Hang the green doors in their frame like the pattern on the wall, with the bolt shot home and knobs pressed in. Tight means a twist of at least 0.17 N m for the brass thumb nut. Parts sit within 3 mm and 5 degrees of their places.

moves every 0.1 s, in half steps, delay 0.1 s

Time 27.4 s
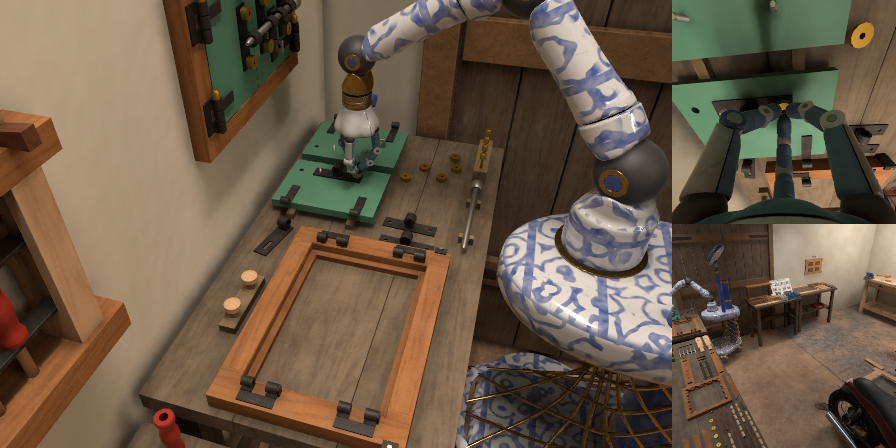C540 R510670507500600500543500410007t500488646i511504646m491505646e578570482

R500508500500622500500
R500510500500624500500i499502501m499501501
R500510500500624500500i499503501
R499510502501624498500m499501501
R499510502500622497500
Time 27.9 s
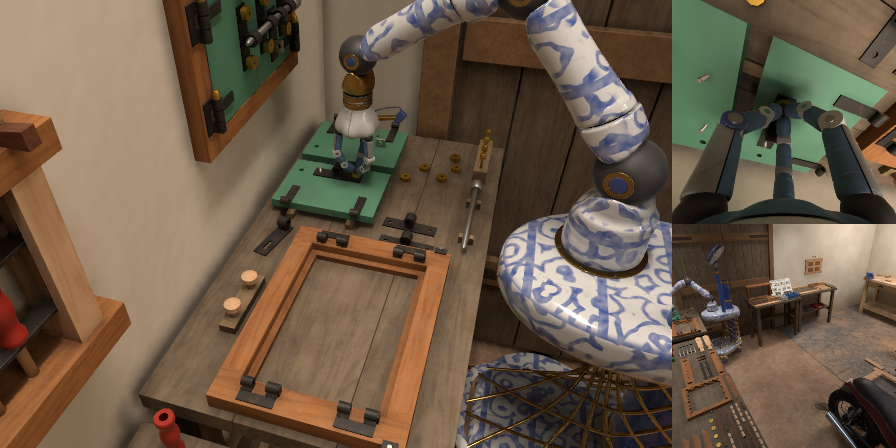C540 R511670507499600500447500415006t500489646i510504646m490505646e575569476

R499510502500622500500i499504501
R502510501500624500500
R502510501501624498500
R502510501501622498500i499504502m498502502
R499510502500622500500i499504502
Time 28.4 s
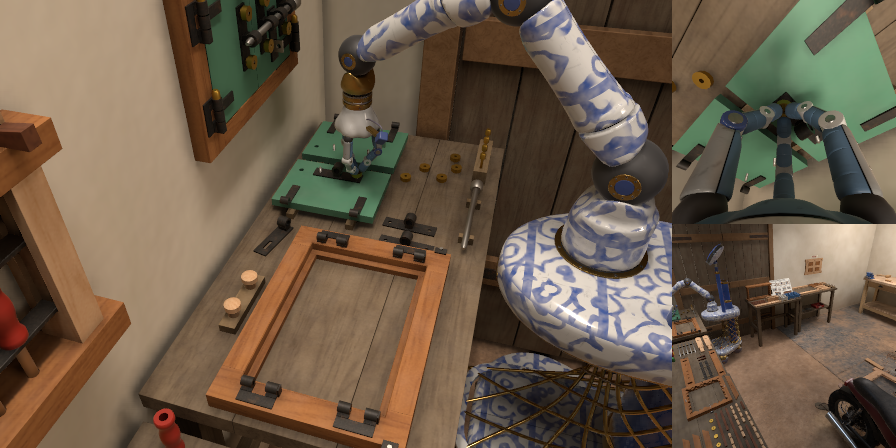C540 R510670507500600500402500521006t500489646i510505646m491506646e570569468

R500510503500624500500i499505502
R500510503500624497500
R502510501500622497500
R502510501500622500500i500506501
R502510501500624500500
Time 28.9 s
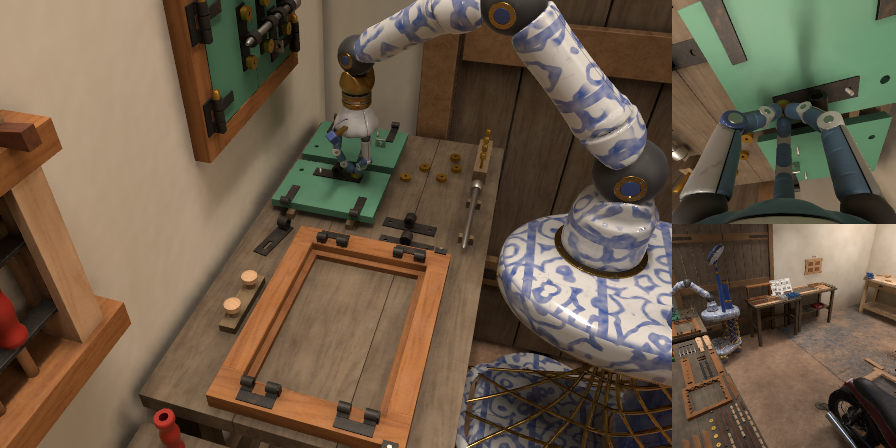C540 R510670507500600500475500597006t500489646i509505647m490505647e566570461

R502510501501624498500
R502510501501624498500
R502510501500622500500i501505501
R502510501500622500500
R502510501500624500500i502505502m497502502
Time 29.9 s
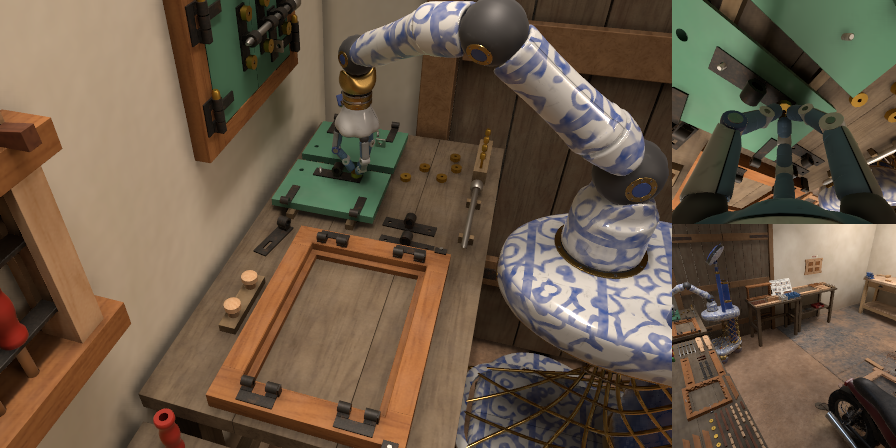C540 R510670507500600500597500477007t500489646i508508646m490507647e557575449

R500494500500456500500
R502496501500406500500i500498499m500499500
R502498501500384500500i499497499m502499499e516486519
R500498500500380500500
R498500499500380500500i499498499m502499499
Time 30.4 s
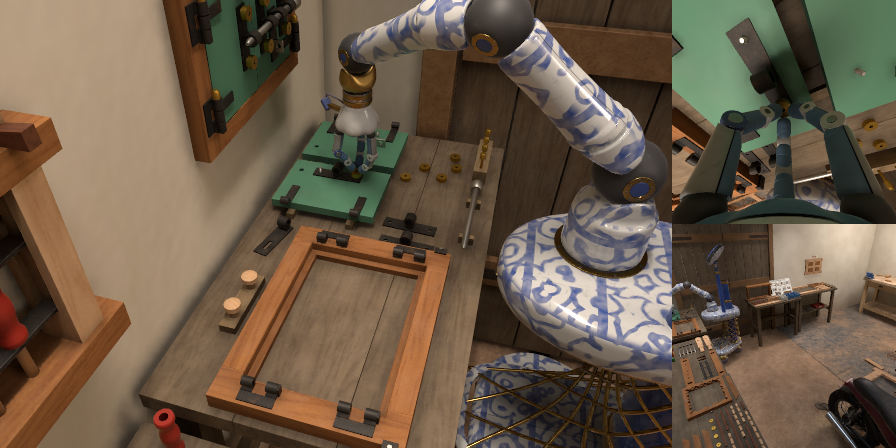C540 R510670507500600500588500548009t500489646i511507647m489506647e560573453

R500500500500380500500
R500500500500378500500
R500498500497378500500
R500500500497380500500
R500500500500380500500
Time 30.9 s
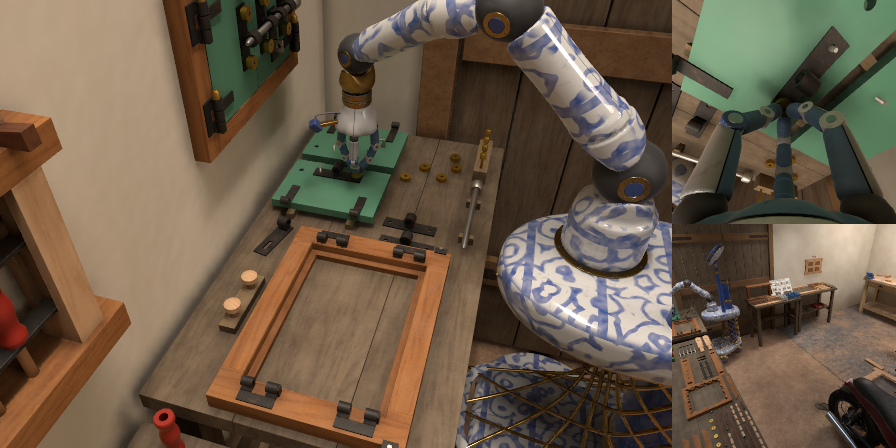C540 R510669507500600500507500600007t500489646i510506646m490506647e564570458

R500500500500378500500
R500500500498378499500
R500500500498380499500
R500498500499380502500
R500498500499378502500
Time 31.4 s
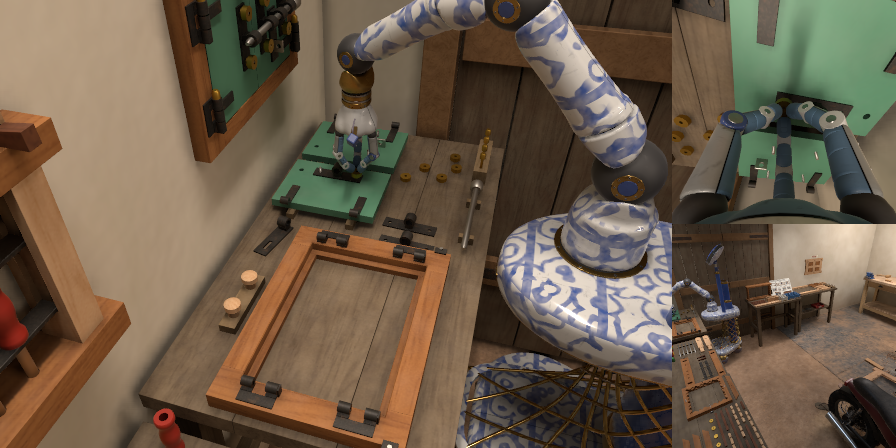C540 R510670507500600500413500550007t500489646i510506646m490506647e569569465

R502500501500378500500
R500502500500380500500
R500500497498380499500
R500500500498380499500
R500500500500380500500
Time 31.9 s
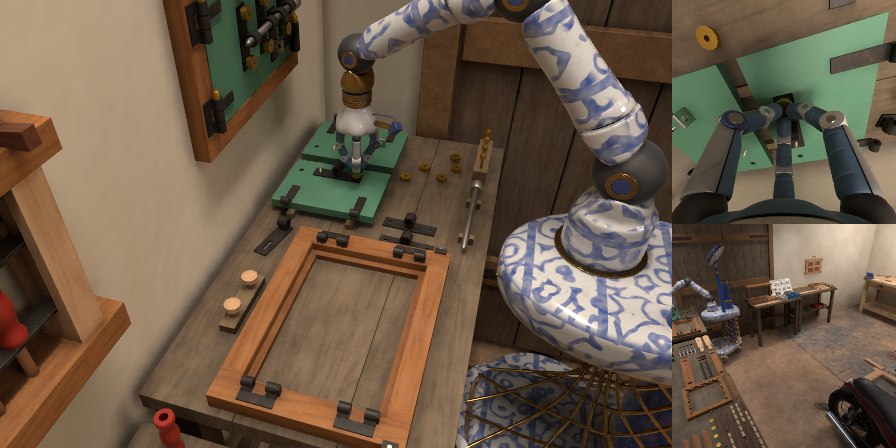C540 R510669507500600500417500444007t500489646i510506646m490506647e573568472

R500500500499378502500
R500498500500378500500
R500500500500378500500
R501500498500380500500
R500500500500380500500
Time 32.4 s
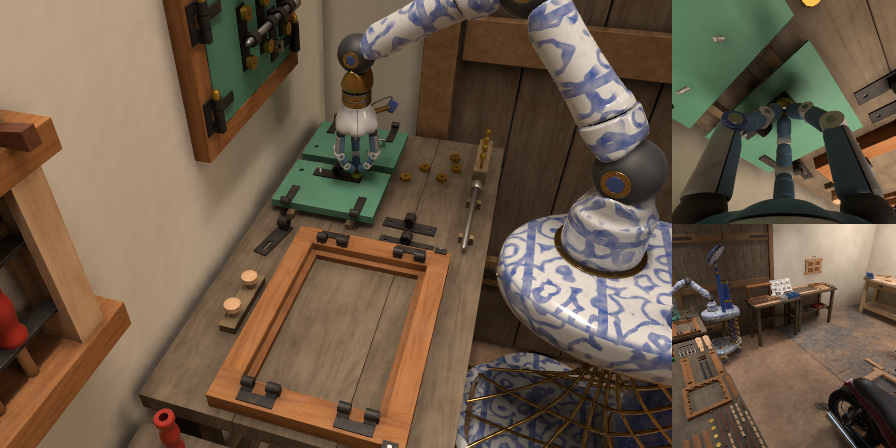C540 R510669507500600500514500401007t500489646i510506646m490506647e577569479

R500500500499386502500e510506519
R500500500499428502500
R501500498500474500500
R500500500
hold
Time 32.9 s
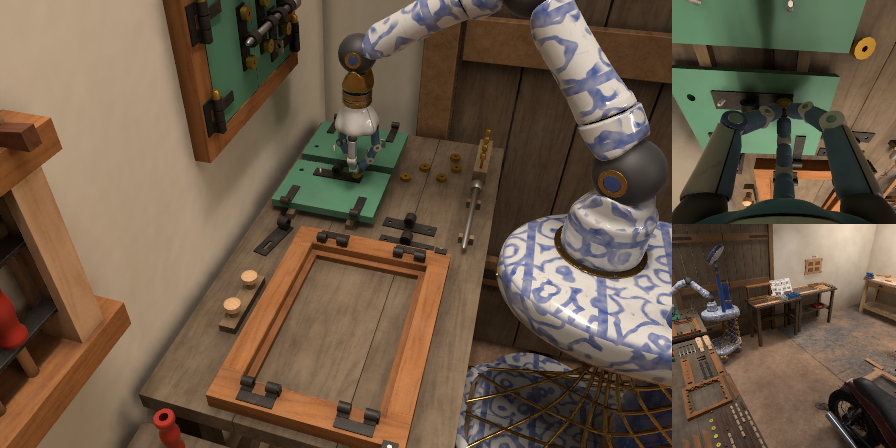C540 R510670507500600500571500430007t500489646i510506646m490506647e579570483

hold
R500508500500500500500
R500514500500508500500
R500512500500550500500
R502510501500594500500
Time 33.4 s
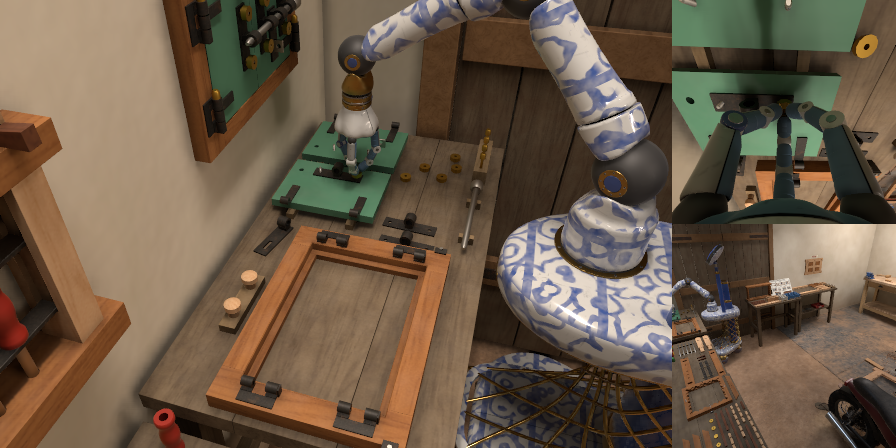C540 R510670507500600500566500425006t500489646i510505646m491506646e579571483

R502510501500618500500
R502510501501622498500m499500501
R502508501500622497500i499502501
R502508501498624499500
R502510501501624498500m498500501
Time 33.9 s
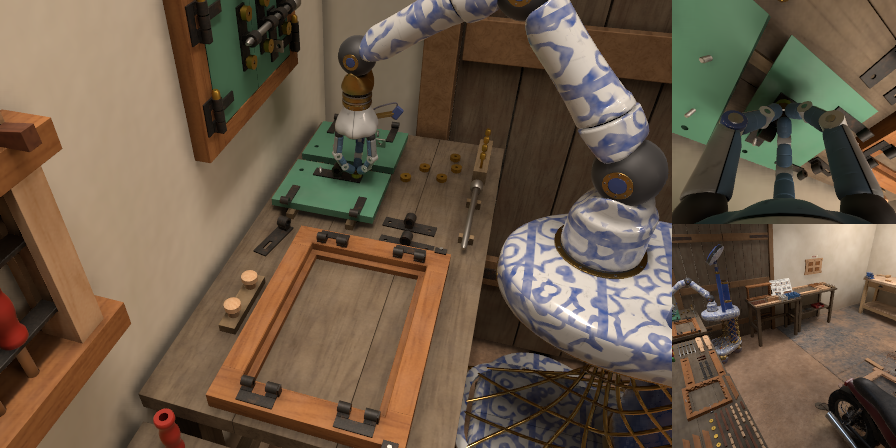C540 R510671507500600500457500410006t500489646i510505646m491506646e575569476

R500510500501624498500i500502501
R500510500501624498500
R502510501500624500500i500503502m498500502
R502510501500622500500
R502510501498622499500
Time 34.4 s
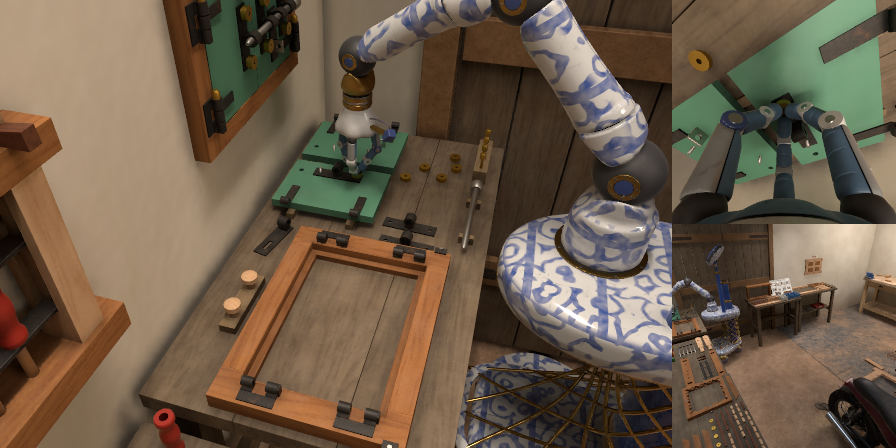C540 R510671507499600500401499488006t500489646i509505646m490506646e571569470

R502510501500624497500
R502510501500624497500i501504501
R502510501501624498500
R502510501500624500500
R500510500500624500500
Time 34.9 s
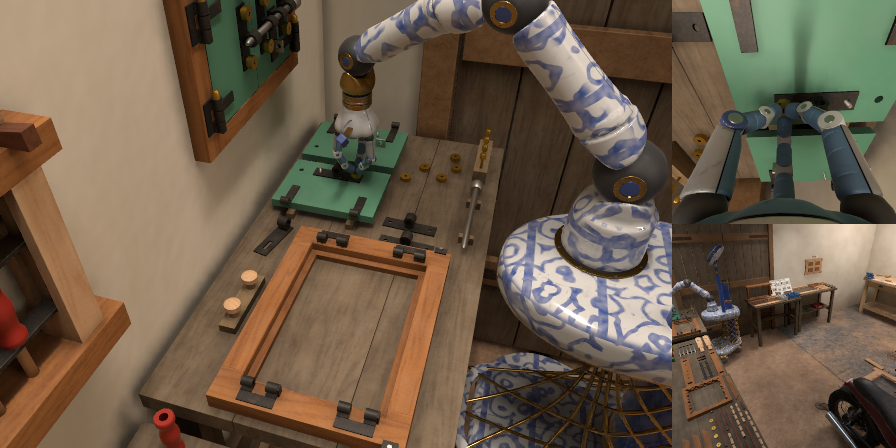C540 R510671507500600500455500589006t500489646i510505646m491505646e566570462

R500510500500622500500i501505501
R500510500500622500500i501505502m497500502
R500510500500624500500
R500510500500624500500m496501502
R500510500500622500500i502503502
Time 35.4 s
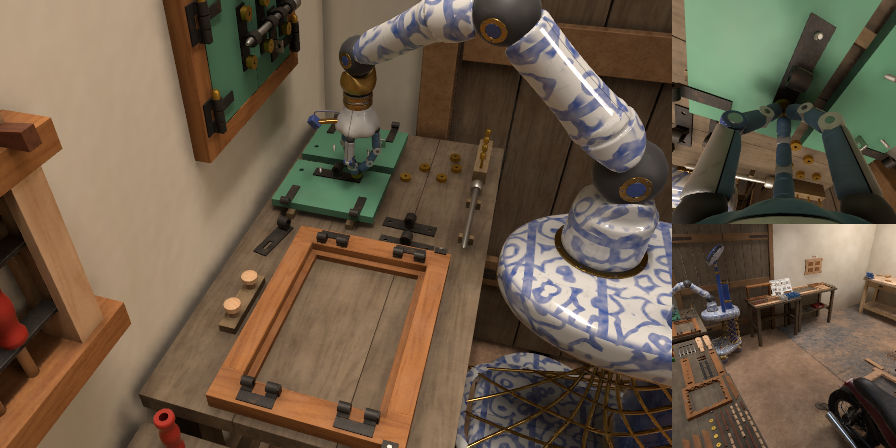C540 R511671507500600500551500586006t500488647i509506647m491505647e563571457

R500510500500622500500
R499510502501624498500i503503501
R499510502501624498500
R499508502500614500500i504503502
R499502502500574500500i504502502
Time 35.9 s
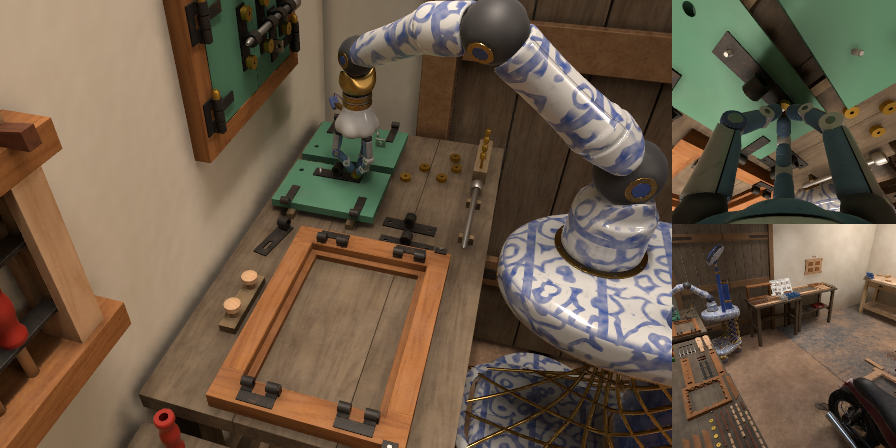C540 R511671507500600500600500493007t500489646i509507647m490506647e558575450

R500494500500522500500
R500494500500456500500i502500500m497500501
R500496500500406500500i499498499m500500499e512486513
R499498502500384500500i498497499m502500499
R498500499500380500500i498498499
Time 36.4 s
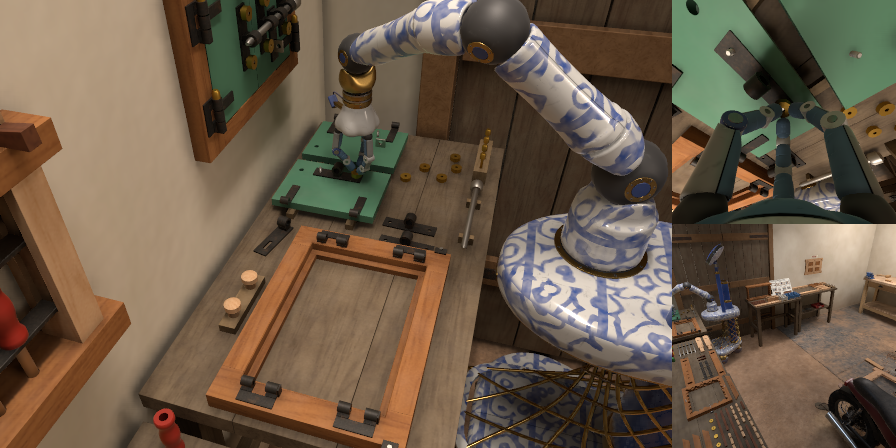C540 R511670507501600500599499517010t500489646i512508647m488506647e558575450

R500500500499378502500
R500500500499378502500
R500498500500380500500
R500498500500380500500
R500500500498380499500
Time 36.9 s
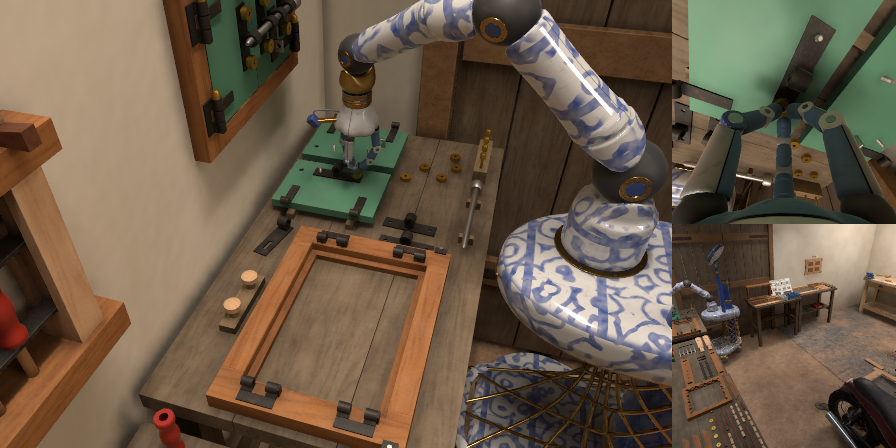C540 R510670507500600501518499598008t500489646i510506647m489506647e564570458

R500500500498378499500
R500500500499378502500
R500500500499380502500
R500500500498380499500
R500500500498380499500
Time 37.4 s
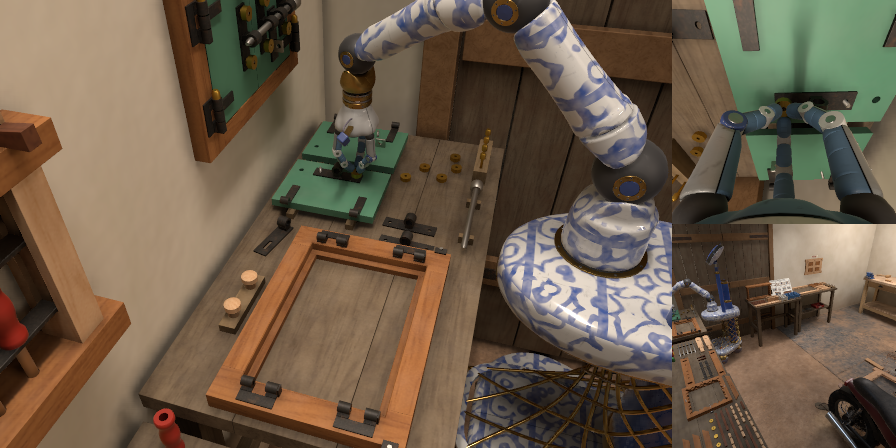C540 R510670507500600500427500568007t500489646i510506647m489506647e568569464

R501500498500378500500
R501500498500378500500
R500500500500380500500
R499500502497380500500
R500500500497380500500
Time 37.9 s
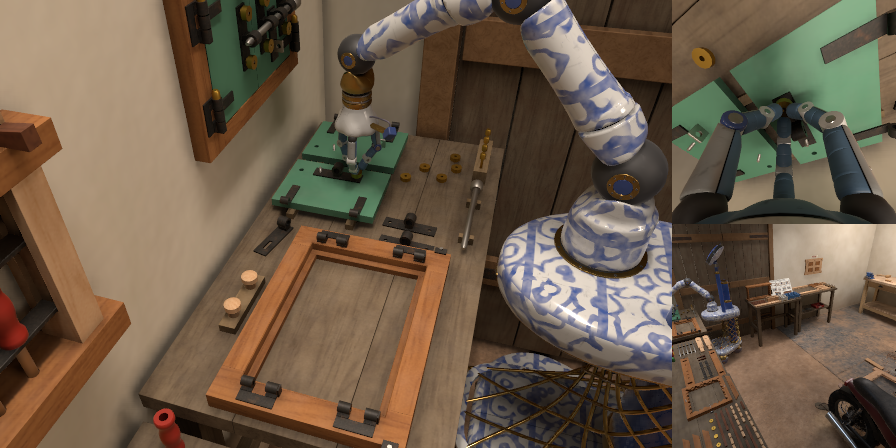C540 R510670507500600500407500464007t500489646i510506647m489506647e572568470

R500500500500380500500e511502518
R501500498500380500500
R500498497500378500500
R500498500500378500500
R500500500499378502500
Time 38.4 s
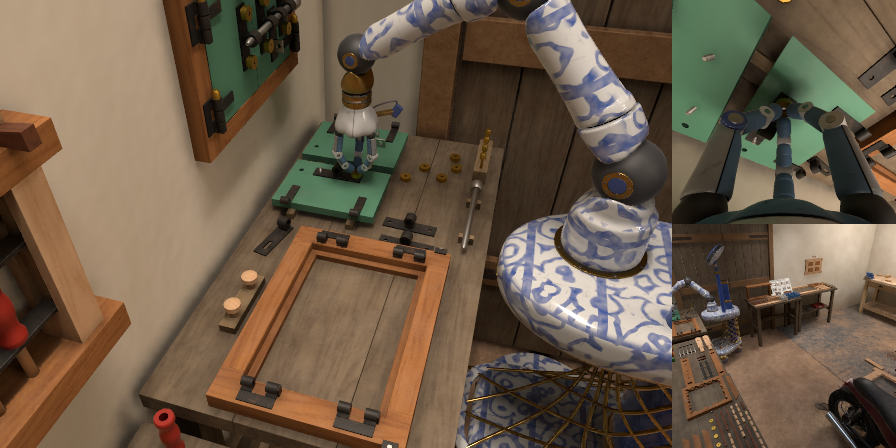C540 R510670507500600501503501400007t500489646i510506647m489506647e576569478

R500500500499380502500
R500500500500388500500
R500500500500428500500
hold
R500500500500496500500
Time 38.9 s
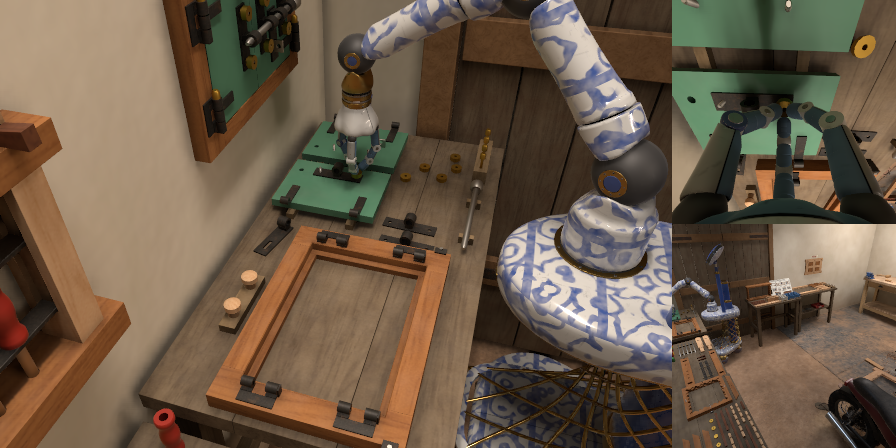C540 R510670507500600500571500429007t500489646i510506647m489506647e579570483

hold
hold
R500508500
R500514500500508500500
R500512500500550500500
R502510501500594500500
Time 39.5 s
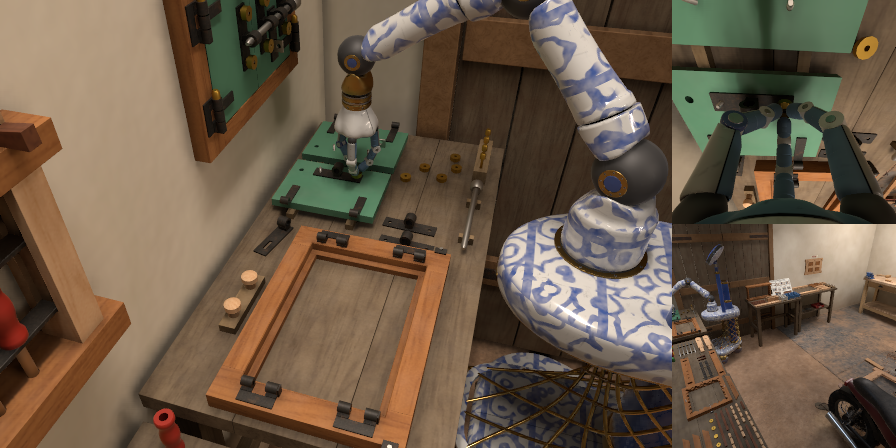C540 R510671507500600500567500425007t500489646i510505646m490506646e578571482

R502510501500618500500
R502510501501624498500
R502510501501624498500
R502510501500622500500
R502510501500622500500m500499501
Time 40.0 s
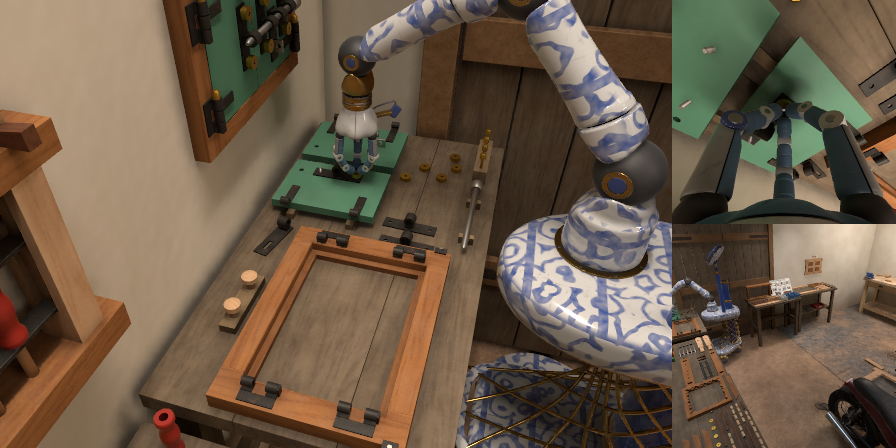C540 R510671507500600500468500405007t500489646i510505646m490506646e574569475

R502510501500624497500i500502501
R502510501500624497500
R502510501498624499500m499499501
R503510500500624500500i499503501
R501510498501624498500
